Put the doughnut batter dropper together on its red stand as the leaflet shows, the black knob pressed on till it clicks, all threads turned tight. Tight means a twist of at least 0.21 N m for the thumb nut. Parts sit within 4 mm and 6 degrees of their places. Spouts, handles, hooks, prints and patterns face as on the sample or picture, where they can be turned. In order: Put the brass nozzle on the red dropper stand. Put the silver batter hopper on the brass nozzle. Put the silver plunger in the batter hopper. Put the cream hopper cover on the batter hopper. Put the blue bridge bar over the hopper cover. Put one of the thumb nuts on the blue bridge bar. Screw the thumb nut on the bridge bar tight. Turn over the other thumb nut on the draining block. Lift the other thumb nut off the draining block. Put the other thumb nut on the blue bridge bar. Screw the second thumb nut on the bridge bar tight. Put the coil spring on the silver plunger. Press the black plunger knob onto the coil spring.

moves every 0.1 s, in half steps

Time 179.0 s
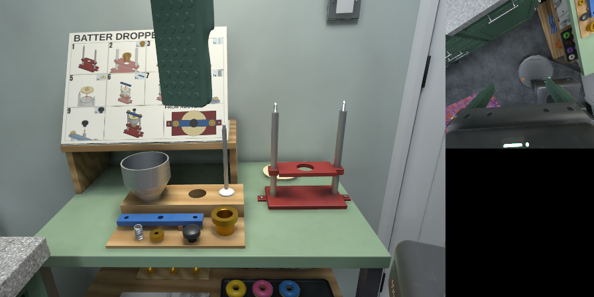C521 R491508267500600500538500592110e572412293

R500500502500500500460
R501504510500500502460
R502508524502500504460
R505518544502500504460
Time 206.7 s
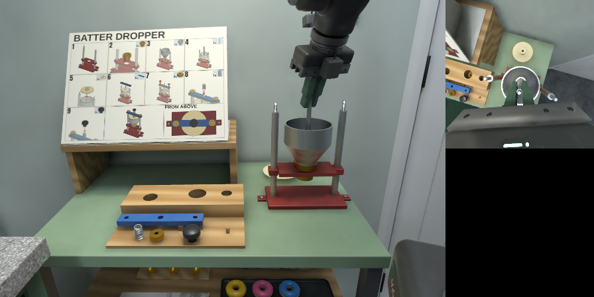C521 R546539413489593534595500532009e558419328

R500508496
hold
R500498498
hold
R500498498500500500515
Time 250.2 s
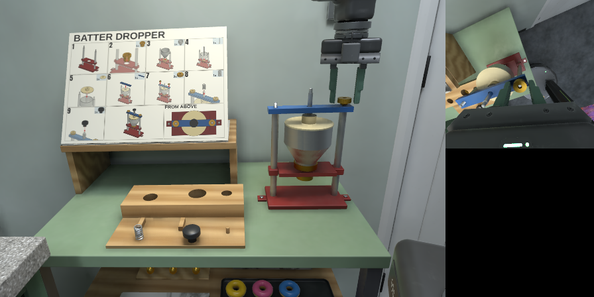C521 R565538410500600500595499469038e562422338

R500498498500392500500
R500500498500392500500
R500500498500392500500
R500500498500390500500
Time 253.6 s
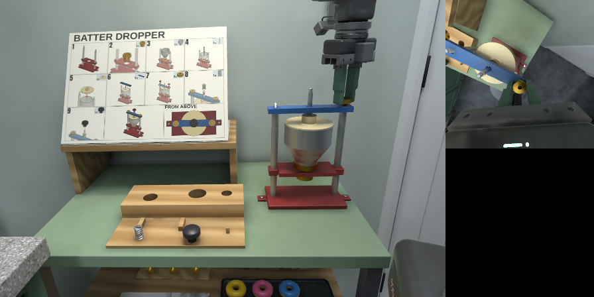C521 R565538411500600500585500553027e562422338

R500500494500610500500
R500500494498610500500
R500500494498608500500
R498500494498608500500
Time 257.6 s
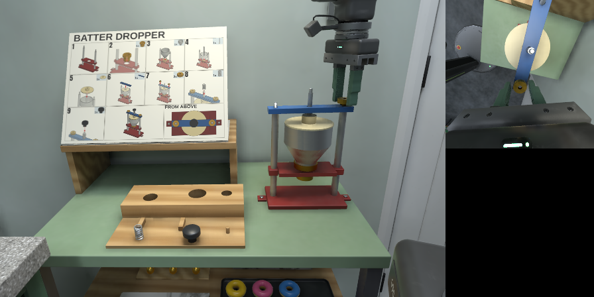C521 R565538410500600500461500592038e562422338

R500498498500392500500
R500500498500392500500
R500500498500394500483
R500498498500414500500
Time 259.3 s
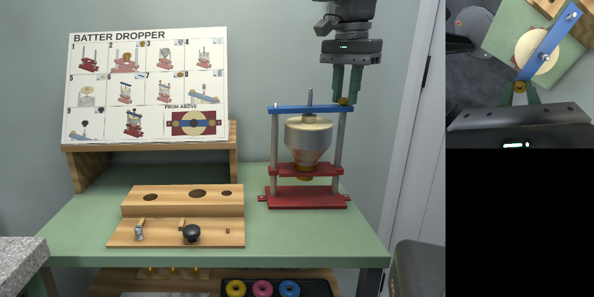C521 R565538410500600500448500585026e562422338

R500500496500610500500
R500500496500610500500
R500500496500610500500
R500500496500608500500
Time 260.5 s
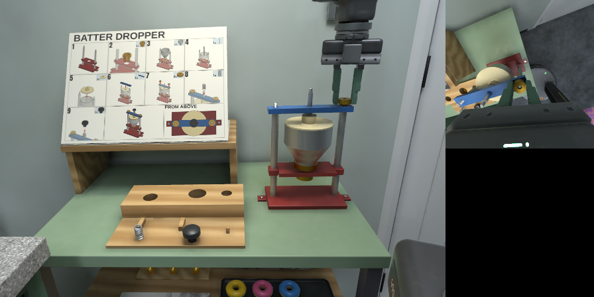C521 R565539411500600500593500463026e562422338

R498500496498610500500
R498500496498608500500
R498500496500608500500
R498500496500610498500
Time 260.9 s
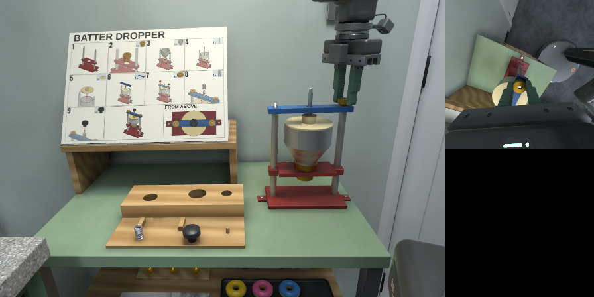C521 R566539410500600500545500411026e562422338

R498500496500610498500
R498500496500608500500
R498500496500608500500
R498500496500610500500
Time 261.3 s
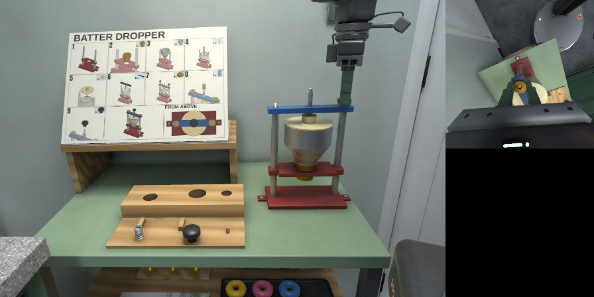C521 R566539410500600500455500410026e562422338

R498500496500606500512
R498500496500586500500
R498500498500562500500
R498500498500534500500
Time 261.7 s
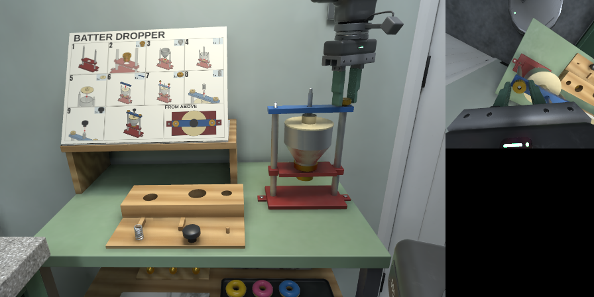C521 R565539410500600500414500449038e562422338

R500498498500502500500
R500498498500454500500
R500498498500412500500
R500498498500394500500
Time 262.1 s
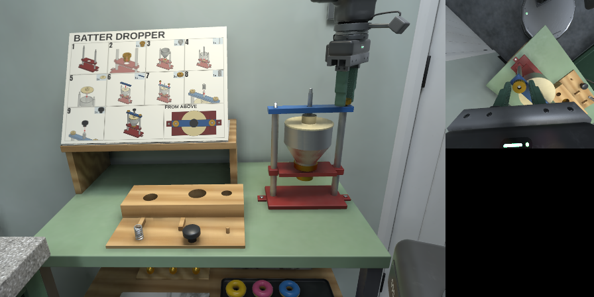C521 R565539410500600500443500418038e562422338

R500498498500392502500
R500498498500392502500
R500500498500390500500
R498500498500390500500
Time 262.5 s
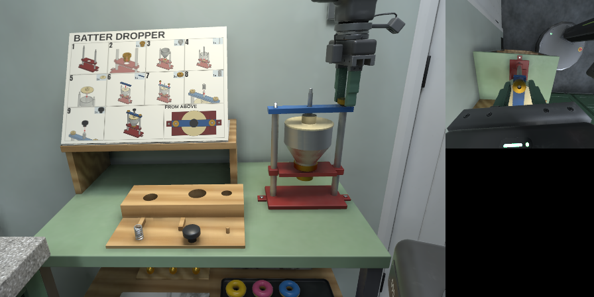C521 R565539410500600500522500402038e562422338

R498498498500392500500
R500498498500392500500
R500500498500390500500
R500500498500390502500
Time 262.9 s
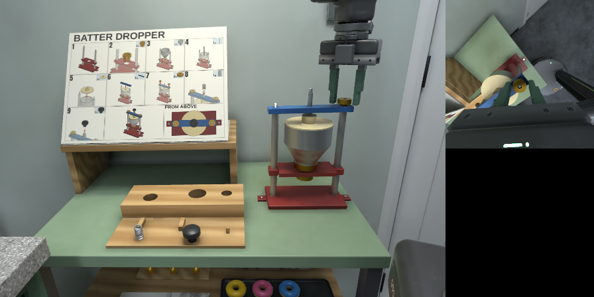C521 R565539410500600500587500450038e562422338

R500498498500392502500
R500498498500392500500
R500498498500390500500
R500500498500390500500
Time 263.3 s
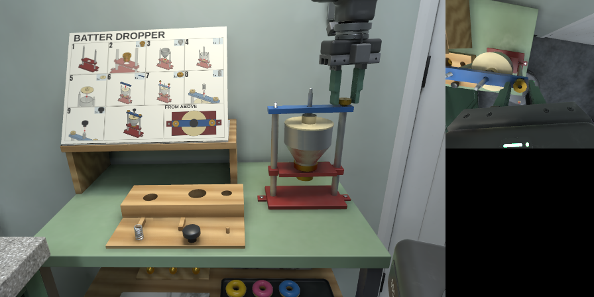C521 R565539410500600500595500531038e562422338

R500500498500392500500
R498498498500392500500
R498498498500390500500
R500498498500390500500
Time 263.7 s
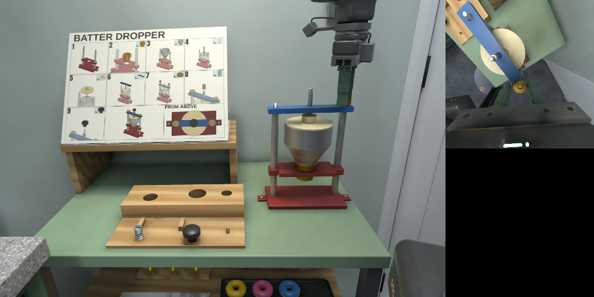C521 R565539410500600500551500586038e562422338

R500500498500392500500
R500498498500392500500
R500498498500390500500
R500498498500390502500
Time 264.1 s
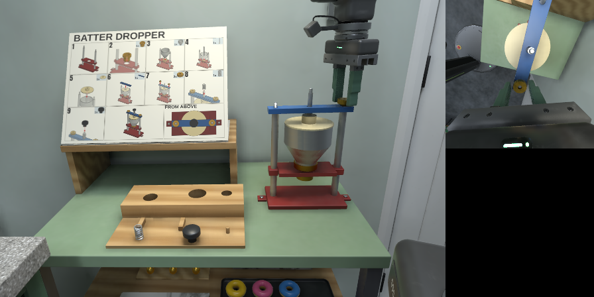C521 R565539410500600500461501592038e562422338

R500500498500394502483
R500500498500404500500
R500498496500418500500
R498498496500452500500
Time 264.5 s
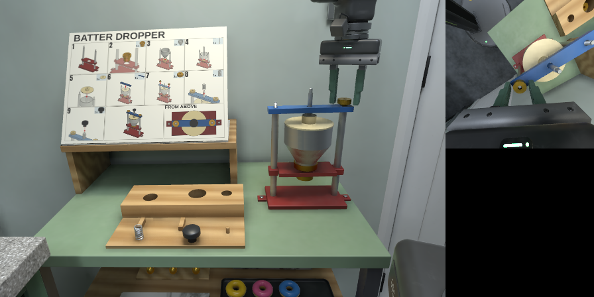C521 R565539410500600499413501548029e562422338

R500498498502492500500
R500500498500544500490
R500500498500588500500
R500500498500606500500
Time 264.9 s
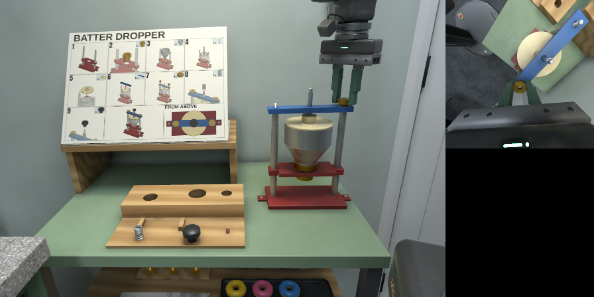C521 R565539410500600500440500580026e562422338

R500500498500610500500
R500500498500610498500
R500500496500608498500
R500500496500608500500
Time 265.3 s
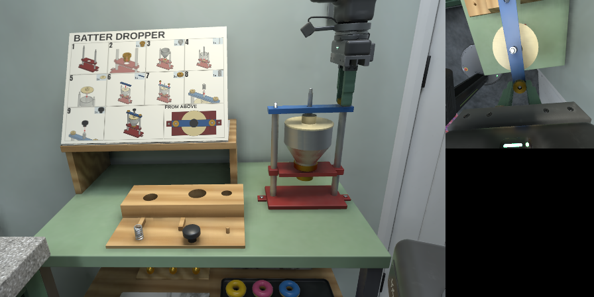C521 R565539410500600500508500600026e562422338

R500500496500610500500
R500500496500610500500
R500500496500608500500
R500500496500608500500
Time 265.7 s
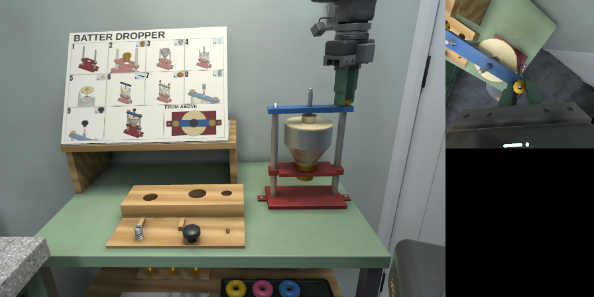C521 R565539411500600500585500553026e562422338

R500500496500602500500
R500500494500564500500
R500500494500522500500
hold
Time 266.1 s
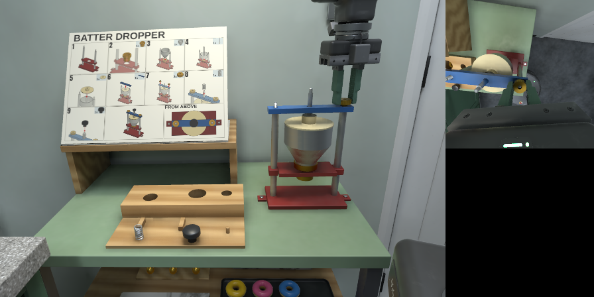C521 R565539411500600500599500517026e562422338

hold
R498500496498528500500
R498500496498554500500
R498500496500564500500
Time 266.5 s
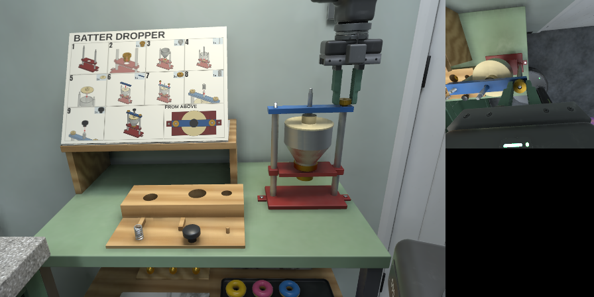C521 R565539411500600500600500491026e562422338

R498500496500566500500
R498500496500566500500
R498500496500564500500
R498500496500564500500
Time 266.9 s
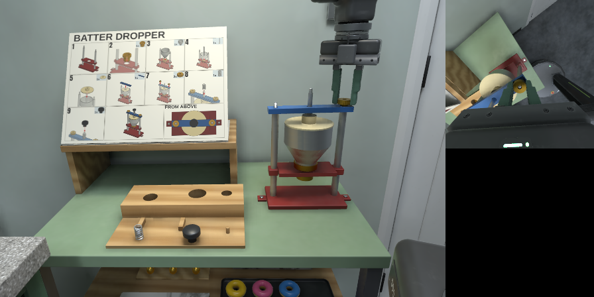C521 R565539411500600500583500444026e562422338

R498500496500566500500
R498500496500566500500
R498500496500566500500
R498500496500566500500
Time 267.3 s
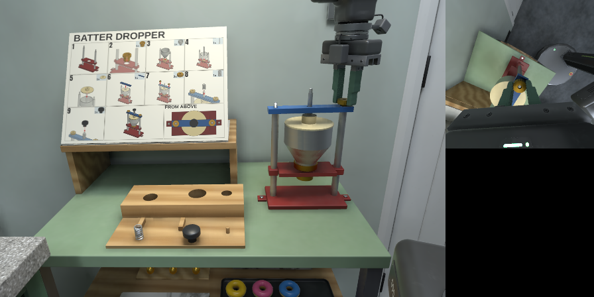C521 R565539410500600500547500412026e562422338

R500498498500488500500
R500498498500462500500
hold
R500498498
hold
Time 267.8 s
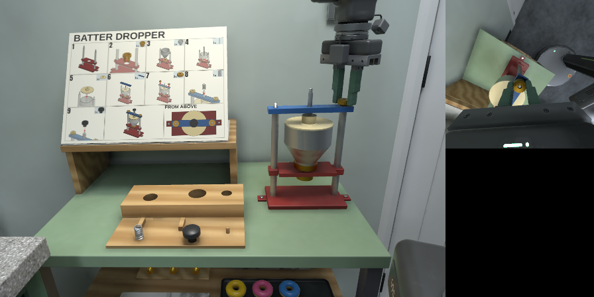C521 R565539410500600500556500417026e562422338

R500498498500506500500
R500498500500544500500
R500500500500586500500
R500500500500596500500
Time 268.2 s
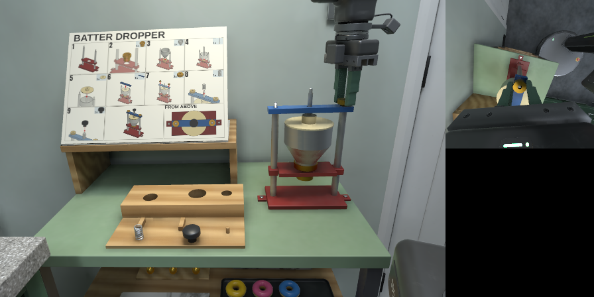C521 R565539410500600500519500402027e562422338

R500498500502584500515
R500498500502552500500
hold
hold
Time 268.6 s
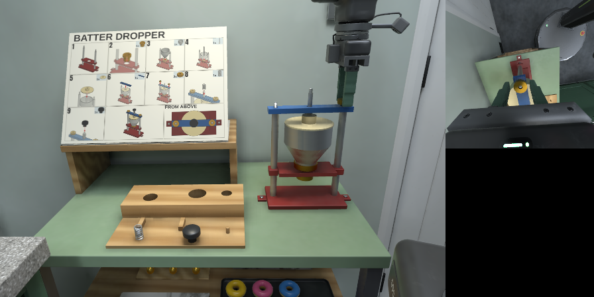C521 R566539411500600500488500401042e562422338

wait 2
R500484498
R498468498500494500500
R494458496500474500500
R490456495500454500524
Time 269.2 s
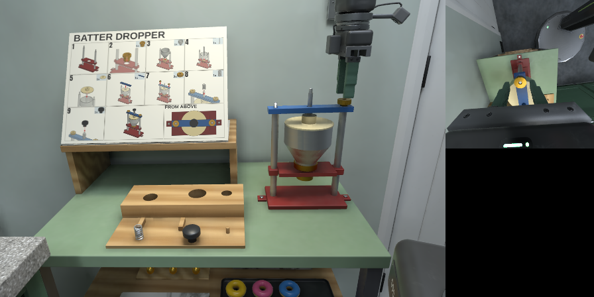C521 R565533411500600500496500400042e562421335

R478456493500442500500
R465460490500436500500
R449470484500434500500
R437482482500434500500
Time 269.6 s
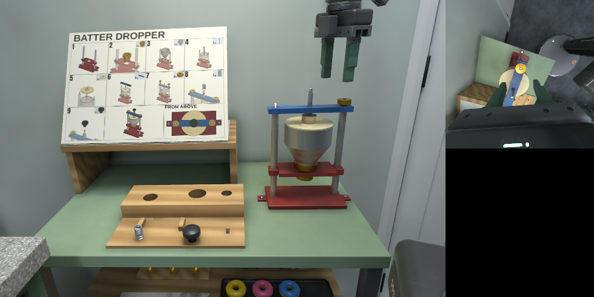C521 R558525409500600501542501409066e561419329

R423494479500434500500
R411504476500434500500
R408514474500436500500
R411520476498436500500
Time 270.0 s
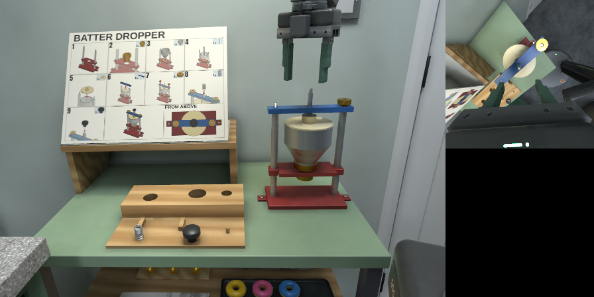C521 R539526404500600501581500441066e555419327

R415526478500436500500
R417530478500434502500
R421536479500434502500
R423540481500434500500
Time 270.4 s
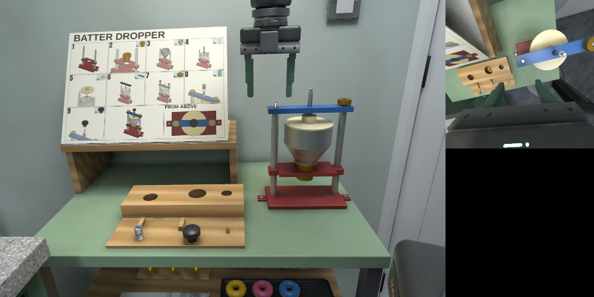C521 R521532400500600500599500488066e547421329

R427546481500434500500
R431550485500434502500
R435556486500434502500
R435562486500436500500
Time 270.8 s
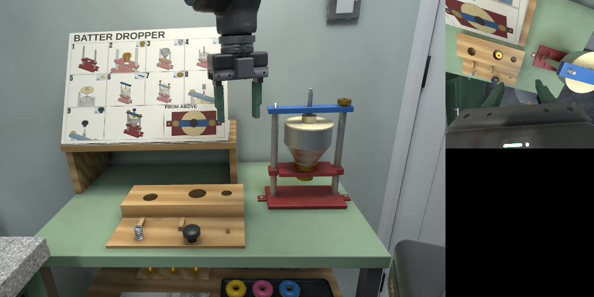C521 R505544397500600500593500538066e536426333

R437568486500438500500
R439574488500440502500
R441578488500440502500
R445580488500438500500
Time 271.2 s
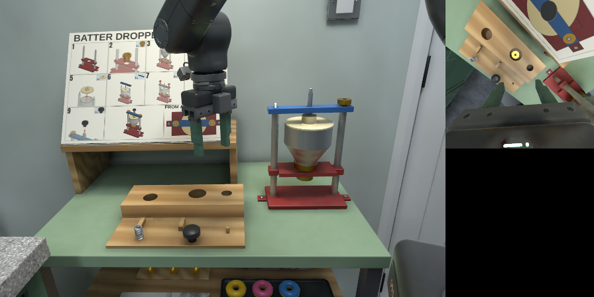C521 R491560395500600500565500576066e523435340

R453578489500436500500
R463572491500436502500
R476562494500440502500
R486550495502446502500
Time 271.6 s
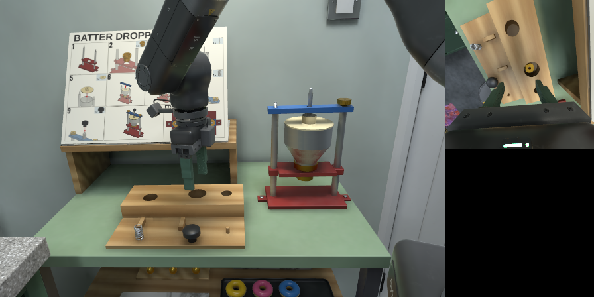C521 R482577394501600499523500597066e512445345

R492534497502462502500
R498520498500478500500
R502508498500490500500
hold
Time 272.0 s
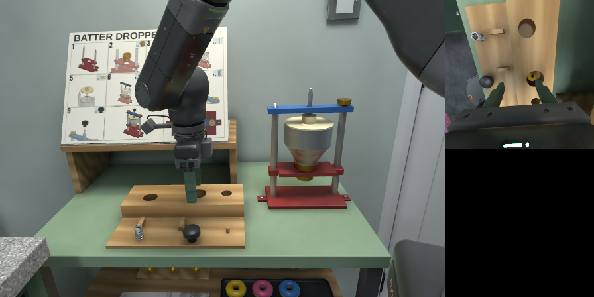C521 R481583394500600500502500600066e509449347

R502498498
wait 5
R502498498
hold
hold
hold
R500516496
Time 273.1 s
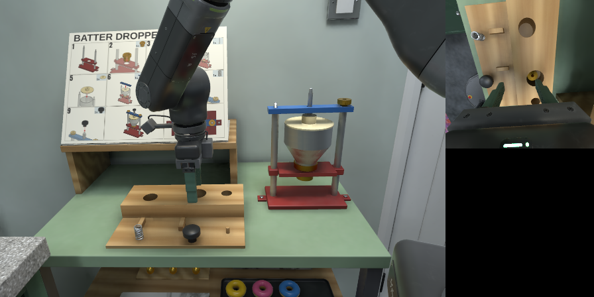C521 R481583394500600500503500600066e509449347

R498534494
R498542496
R500540498
R502530498
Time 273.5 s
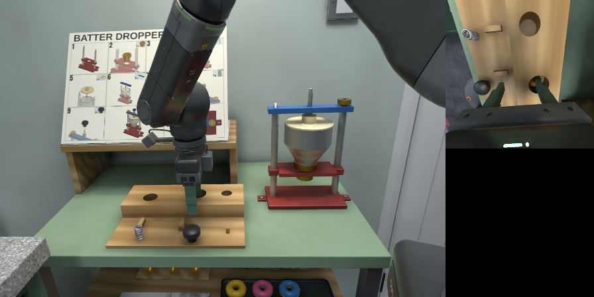C521 R481591393500600500503500600066e506454349

R502518498
R500508498
R500504498
R502504494
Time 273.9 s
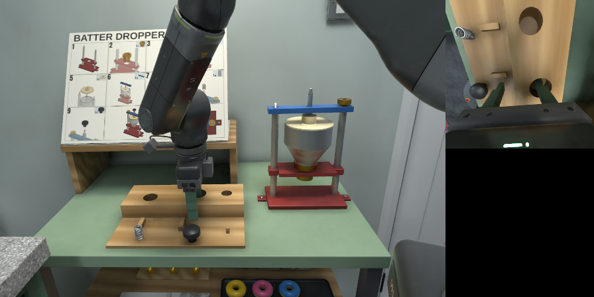C521 R481593393500600500503500600066e505456350

R503502490
R501502488
R501502490
hold
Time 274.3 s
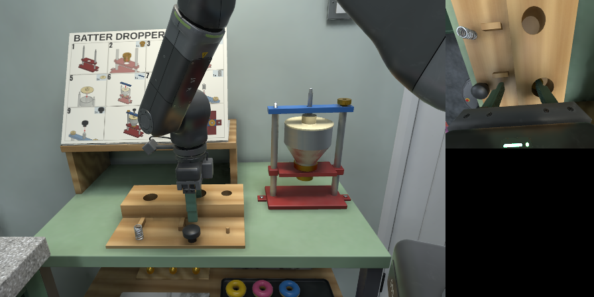C521 R481594392500600501503499600066e504456349

R503498492
R502494494
R500488502
R501490516
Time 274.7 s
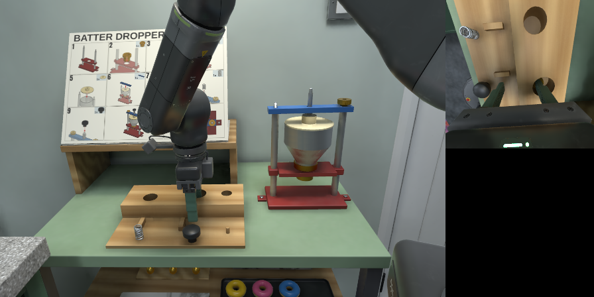C521 R481593392500600500503500600066e505455349

R500496524
R501498518
hold
hold
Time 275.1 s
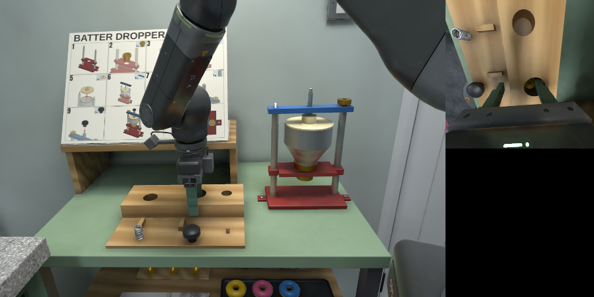C521 R481592396500600500503500600066e506456351

hold
R500502498
R500506498
R502508500
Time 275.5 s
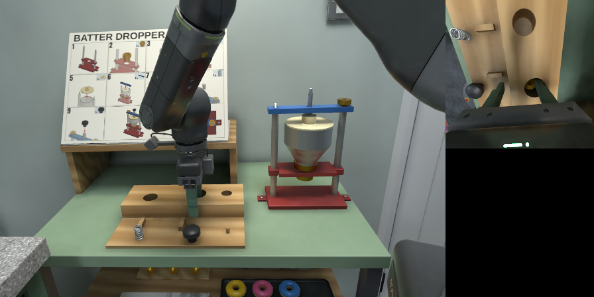C521 R481593396500600500503500600066e505456351

R502508502
R502510506
R502514506
R502510498
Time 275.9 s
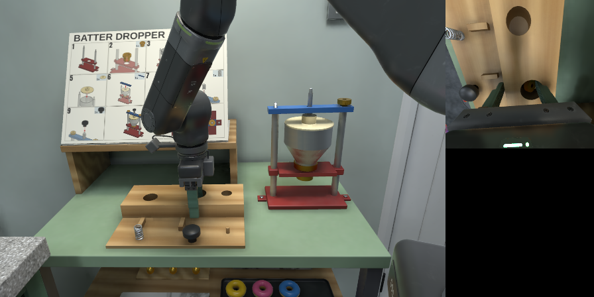C521 R481595398500600501503499600066e505458353

R501502488
R501500484
R501502486
R502506498
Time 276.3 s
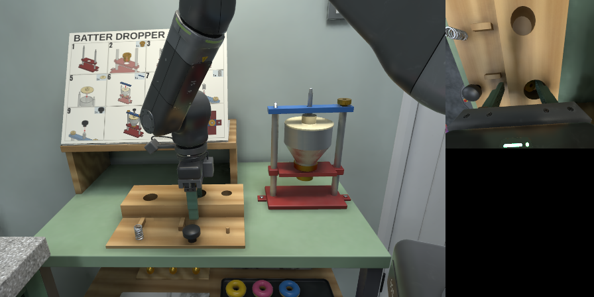C521 R481595396500600501503499600066e505458352

R502510506
R502502504
R502488494
R503486488
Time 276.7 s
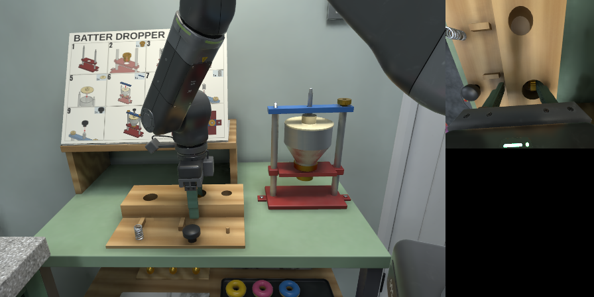C521 R481595397500600500503500600066e505458352

R501498488
R500510496
R500512504
R502494504
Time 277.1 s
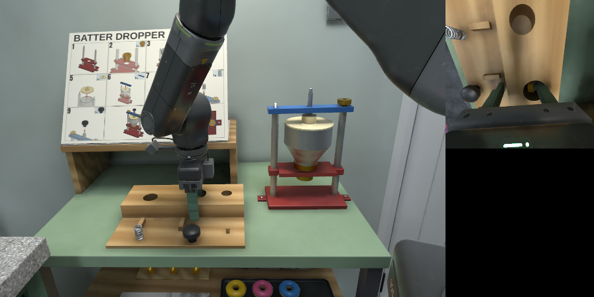C521 R481596396500600500503500600066e504458353

R502474502
R502474500
hold
R500498498
hold
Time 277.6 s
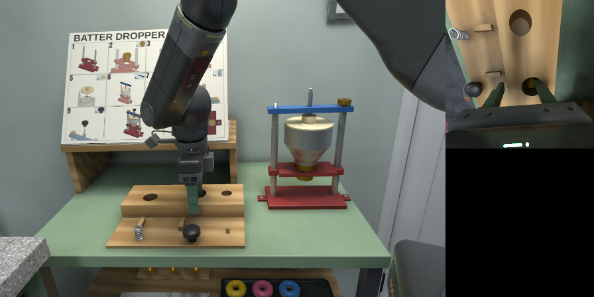C521 R481592397500600500503500600066e506456352

R500494498500500500460
R500476496500500500460
R500460496502500500460
R500468506506500500500
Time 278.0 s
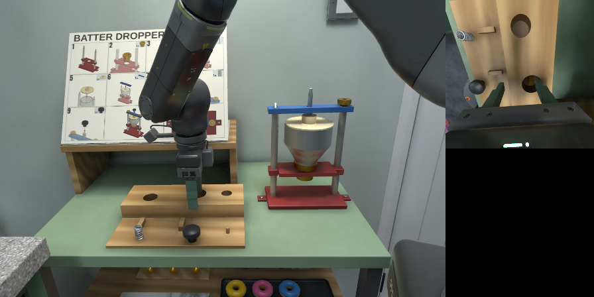C521 R481589397500600500503500600066e507453350

R501486520508500501460
R500498528510500499474
R502500530512500499500
R501502520
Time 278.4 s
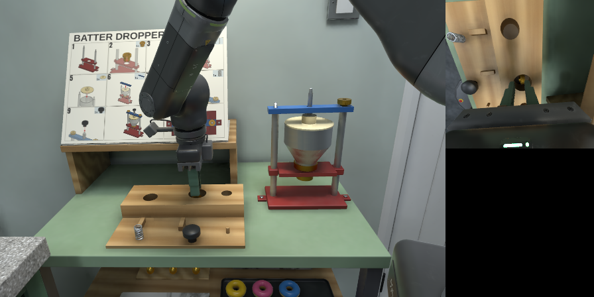C521 R481586402501600508503492600017e508453350

R501502508
hold
R502500498
hold
hold
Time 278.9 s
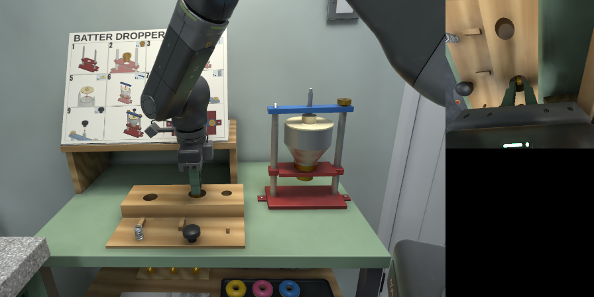C521 R481587404501600509503491600017e508454351

R500502496
R500506496
R500510498
R500510498
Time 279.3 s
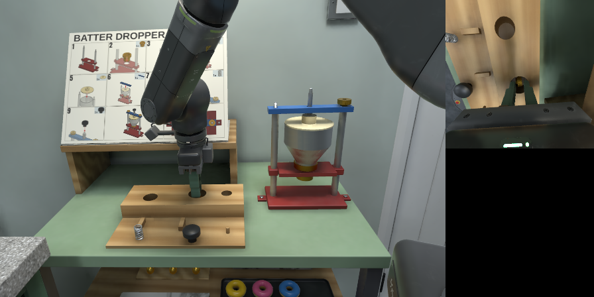C521 R481588403501600509503491600017e507455351

R500510498
R502510498
R502508498
R502506498
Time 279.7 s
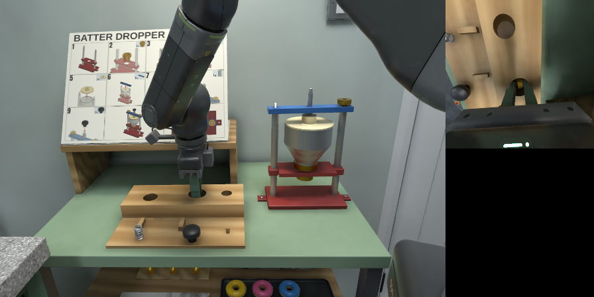C521 R481591403501600509503491600017e506456352

hold
hold
hold
R500498498500502500483
hold
